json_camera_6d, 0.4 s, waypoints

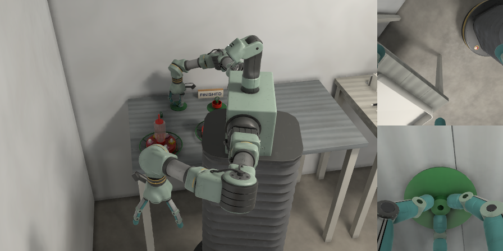R -60 -126 2359, 2 79 61, -51 53 -68, 20, tips 0 -18 145, 16 9 145, -15 9 145. L -94 285 1332, 2 79 61, 11 -61 79, 142, tips 0 82 147, 71 -41 147, -71 -41 147. Base. Camera 1352, -2 -79 -61
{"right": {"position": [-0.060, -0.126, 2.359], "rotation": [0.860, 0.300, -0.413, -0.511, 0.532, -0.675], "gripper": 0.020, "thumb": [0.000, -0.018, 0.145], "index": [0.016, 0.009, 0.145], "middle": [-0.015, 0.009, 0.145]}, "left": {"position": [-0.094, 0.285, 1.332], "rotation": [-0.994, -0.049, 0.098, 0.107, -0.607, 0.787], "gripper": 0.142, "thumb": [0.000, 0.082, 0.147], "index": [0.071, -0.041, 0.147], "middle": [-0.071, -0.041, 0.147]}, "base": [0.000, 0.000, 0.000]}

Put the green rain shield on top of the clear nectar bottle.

{"right": {"position": [-0.061, -0.141, 2.340], "rotation": [0.866, 0.292, -0.405, -0.499, 0.536, -0.681], "gripper": 0.005, "thumb": [0.000, -0.008, 0.141], "index": [0.005, 0.002, 0.139], "middle": [-0.003, 0.002, 0.139]}, "left": {"position": [-0.093, 0.285, 1.332], "rotation": [-0.994, -0.049, 0.098, 0.107, -0.608, 0.787], "gripper": 0.142, "thumb": [0.000, 0.082, 0.147], "index": [0.071, -0.041, 0.147], "middle": [-0.071, -0.041, 0.147]}, "base": [0.000, 0.000, 0.000]}
